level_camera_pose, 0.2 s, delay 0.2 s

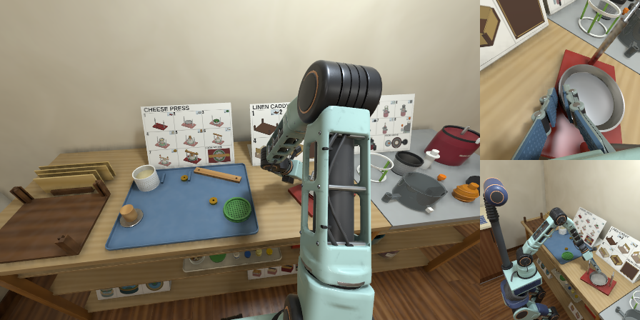R 289 582 577, 67 67 32, 69 -42 -59, 14. Base. Head -7 40. Camera 631, 0 64 77, 100 0 0
R572645394567567532569458441014 B500500500 E500500

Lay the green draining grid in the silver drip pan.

R571643394567567532569458441015
